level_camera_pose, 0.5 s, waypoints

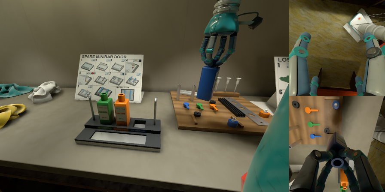R 223 42 381, 0 100 1, -78 0 -62, 18, tips 0 -13 123, 14 0 123, 0 18 123, -16 0 122. L -403 -118 -118, 0 100 0, 70 0 71, 126, tips 0 73 123, 73 0 123, 0 -73 123, -73 0 123. Base. Head -46 23. Camera 1106, 0 39 92, 100 0 0
R556511345500600501422500438018t500500500i500500500m500500500r500500500 L399470221500600500570500571126t500500500i500500500m500500500r500500500 B500500500 E500500

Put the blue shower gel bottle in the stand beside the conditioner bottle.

R526502343500600501401500488003t500512494i481501490m500481490r517501491 E501500
